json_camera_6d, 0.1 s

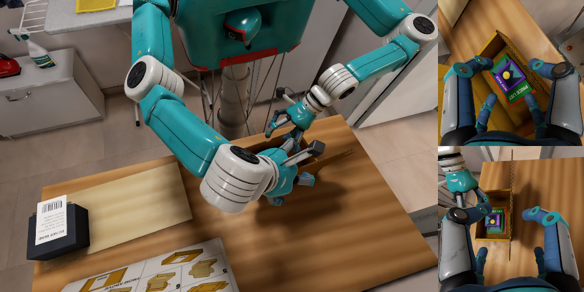R 145 50 468, 60 4 80, -25 96 14, 95, tips 0 -43 123, 30 0 123, 0 66 123, -66 0 123. L 178 -31 694, -53 58 62, -35 -81 47, 67, tips 0 40 123, 40 0 123, 0 -40 123, -40 0 123. Base. Camera 708, -1 -49 -87
{"right": {"position": [0.145, 0.050, 0.468], "rotation": [0.763, 0.282, -0.582, -0.250, 0.959, 0.136], "gripper": 0.095, "thumb": [0.000, -0.043, 0.123], "index": [0.030, 0.000, 0.123], "middle": [0.000, 0.066, 0.123], "ring": [-0.066, 0.000, 0.123]}, "left": {"position": [0.178, -0.031, 0.694], "rotation": [-0.774, -0.033, -0.632, -0.346, -0.814, 0.466], "gripper": 0.067, "thumb": [0.000, 0.040, 0.123], "index": [0.040, 0.000, 0.123], "middle": [0.000, -0.040, 0.123], "ring": [-0.040, 0.000, 0.123]}, "base": [0.000, 0.000, 0.000]}

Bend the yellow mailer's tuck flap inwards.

{"right": {"position": [0.146, 0.053, 0.468], "rotation": [0.759, 0.287, -0.584, -0.255, 0.957, 0.139], "gripper": 0.092, "thumb": [0.000, -0.037, 0.123], "index": [0.029, 0.000, 0.123], "middle": [0.000, 0.066, 0.123], "ring": [-0.066, 0.000, 0.123]}, "left": {"position": [0.178, -0.032, 0.694], "rotation": [-0.771, -0.031, -0.636, -0.349, -0.814, 0.463], "gripper": 0.067, "thumb": [0.000, 0.040, 0.123], "index": [0.040, 0.000, 0.123], "middle": [0.000, -0.040, 0.123], "ring": [-0.040, 0.000, 0.123]}, "base": [0.000, 0.000, 0.000]}
